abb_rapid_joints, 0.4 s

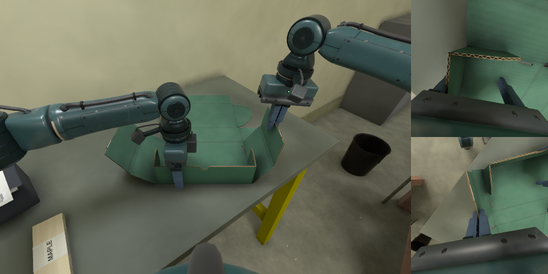R joints 94 39 -85 90 96 -93 52, 503 -168 125, 0 9 -100, 0 100 9, 2. L joints 80 25 -86 96 82 -91 -19, 449 67 15, -1 0 -100, 100 1 -1, 85. Torso joints 358. Base. Head 0 42. Camera 109 0 433, 75 0 -66, 0 -100 0
T_ROB_R: MoveAbsJ [93.6,38.6,-84.9,89.6,96.2,-93.1,51.5], vmax, fine, tool0;
T_ROB_R: g_MoveTo 2.3;
T_ROB_L: MoveAbsJ [79.8,25.1,-86.3,95.7,81.6,-90.7,-19.2], vmax, fine, tool0;
T_ROB_L: g_MoveTo 85.1;
Set_torso [358.0];
Set_base [0.0,0.0,0.0];
Set_head [0.1,41.9];

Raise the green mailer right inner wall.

T_ROB_R: MoveAbsJ [95.3,31.8,-85.3,86.5,97.5,-93.0,55.5], vmax, fine, tool0;
T_ROB_R: g_MoveTo 12.3;
T_ROB_L: MoveAbsJ [78.3,24.1,-87.0,92.2,83.3,-90.6,-22.2], vmax, fine, tool0;
T_ROB_L: g_MoveTo 85.6;
Set_torso [356.1];
